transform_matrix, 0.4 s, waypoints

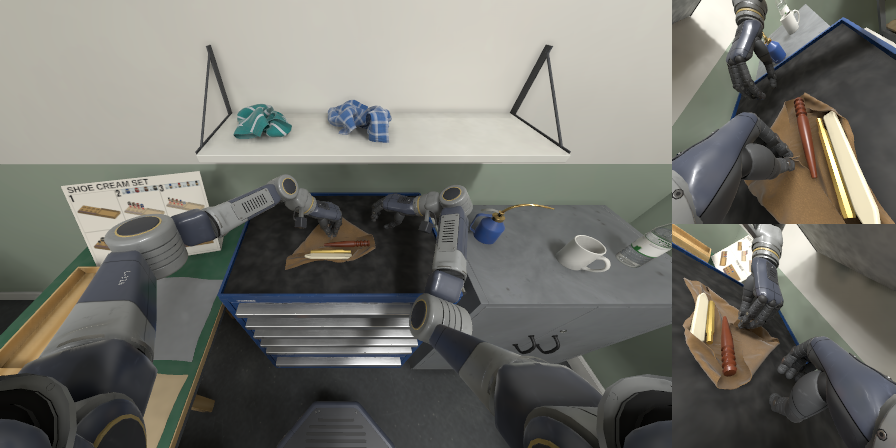R 640 -149 1020, 18 29 -94, 50 80 34, 30, tips 15 24 124, 21 69 125, 4 69 125, -13 70 121, -28 72 109. L 613 14 992, 2 -8 -100, -26 96 -9, 0, tips 14 -39 126, 19 -53 126, 4 -48 126, -13 -47 122, -28 -49 110. Base. Head 0 46. Camera 116 0 1550, 70 0 -72, 0 -100 0
right matrix: -0.848 0.497 0.185 0.640 0.530 0.797 0.290 -0.149 -0.003 0.344 -0.939 1.020; gripper: 0.030; thumb: 0.015 0.024 0.124; index: 0.021 0.069 0.125; middle: 0.004 0.069 0.125; ring: -0.013 0.070 0.121; little: -0.028 0.072 0.109
left matrix: -0.966 -0.257 0.023 0.613 -0.258 0.963 -0.084 0.014 -0.001 -0.088 -0.996 0.992; gripper: 0.000; thumb: 0.014 -0.039 0.126; index: 0.019 -0.053 0.126; middle: 0.004 -0.048 0.126; ring: -0.013 -0.047 0.122; little: -0.028 -0.049 0.110
base: 0.000 0.000 0.000
head: 0.002 0.798

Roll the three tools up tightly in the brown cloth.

right matrix: -0.848 0.497 0.184 0.640 0.530 0.797 0.290 -0.149 -0.003 0.344 -0.939 1.019; index: 0.021 0.070 0.125; middle: 0.004 0.070 0.125; little: -0.027 0.071 0.109
left matrix: -0.961 -0.271 0.049 0.620 -0.275 0.954 -0.118 0.025 -0.015 -0.127 -0.992 0.998; thumb: 0.017 -0.064 0.117; index: 0.019 -0.038 0.120; middle: 0.005 -0.041 0.123; ring: -0.012 -0.046 0.122
